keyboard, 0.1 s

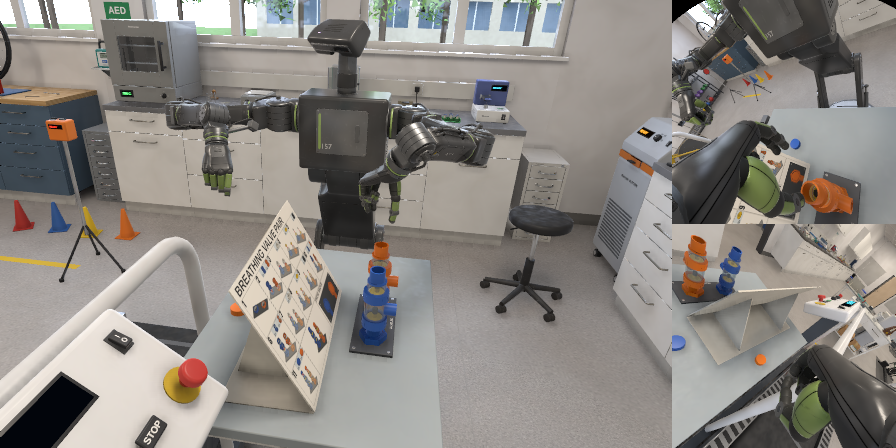R -284 443 1101, -1 100 -1, 26 -1 -97, 0, tips 17 42 103, 19 52 106, 7 44 65, -10 42 59, -22 41 53. L 121 420 967, 1 100 0, 58 0 -82, 61, tips 15 -9 125, 23 -85 126, 6 -85 125, -10 -40 66, -21 -39 59. Base. Camera 692, 1 43 90, 100 -3 0

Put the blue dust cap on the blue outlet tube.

R> thumb -1 -4 3 index -1 4 3 L> a5 r1 w5 q2 x6 thumb 0 -6 -1 index 0 2 0 middle 0 3 -1 ring 0 0 -1
